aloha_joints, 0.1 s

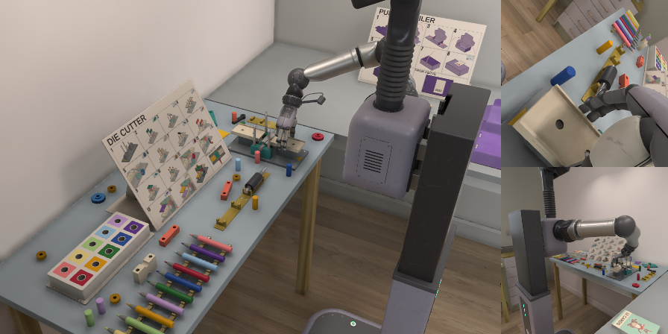R joints 116 77 42 105 -50 -57 -84, 395 -242 63, 0 -1 -100, 0 100 -1, 65, tips 13 0 105, 20 78 106, 5 78 105, -8 34 52. Torso joints 765. Base. Camera -164 1085 1007, 37 -72 -59, -89 -46 0
[2.028, 1.342, 0.734, 1.833, -0.874, -0.988, -1.461, 0.81, 0.013, 0.000, 0.105, 0.020, 0.078, 0.106, 0.005, 0.078, 0.105, -0.008, 0.034, 0.052, 0.765, 0.000, 0.000, 0.000]

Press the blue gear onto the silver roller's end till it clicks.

[2.096, 1.381, 0.745, 1.867, -0.901, -1.051, -1.405, 0.74, 0.013, 0.004, 0.105, 0.020, 0.074, 0.106, 0.005, 0.073, 0.105, -0.008, 0.034, 0.055, 0.765, 0.000, 0.000, 0.000]
